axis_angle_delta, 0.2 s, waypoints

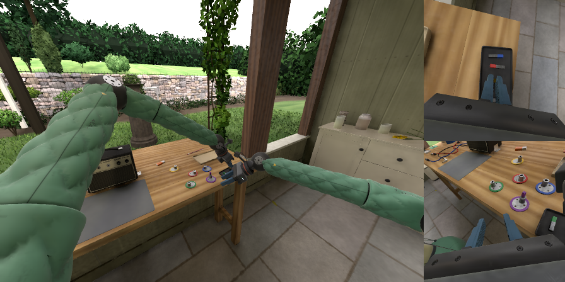R 723 179 66, -18 79 -59, 98 22 0, 40. L 899 185 49, 39 -32 -87, -63 -77 0, 7. Camera 152 33 531, 87 32 -39, 34 -94 0

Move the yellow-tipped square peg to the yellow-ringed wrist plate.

right position: 0.0 0.0 0.0
left position: 0.0 0.2 1.4; gripper: 0.0
